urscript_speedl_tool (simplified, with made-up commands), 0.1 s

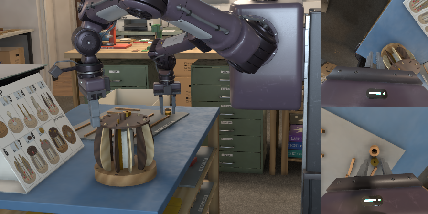R 11 547 2165, 0 100 0, 100 0 8, 37. L -179 354 1318, 3 100 5, -33 -4 94, 8. Base. Camera 574, -1 24 97, 100 4 0

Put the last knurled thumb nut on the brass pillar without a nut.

right: speedl(in_tool([0.001, 0.005, -0.003, -0.02, -0.03, 0.01]), a=5)
right: rq_move(216)
left: speedl(in_tool([0.000, 0.000, 0.000, 0.00, 0.00, 0.00]), a=5)
left: rq_move(234)
set_base([0.000, 0.000, 0.00])
